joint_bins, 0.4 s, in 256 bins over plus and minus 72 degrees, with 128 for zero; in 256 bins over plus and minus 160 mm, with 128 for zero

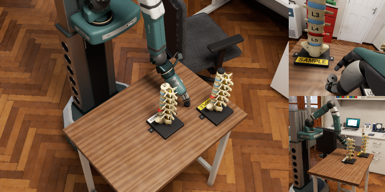R joints -7 45 126 -35 40, 561 97 818, 17 41 -90, 92 -40 -1, 23, tips 15 21 125, 16 73 125, 6 43 74. Torso joints 649. Base. Camera 1252 -778 2183, -47 42 -78, 66 75 0

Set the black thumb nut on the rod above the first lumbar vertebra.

128 130 126 127 127 62 128 128 128 128 128 128 128 128 128 128 128 128 128
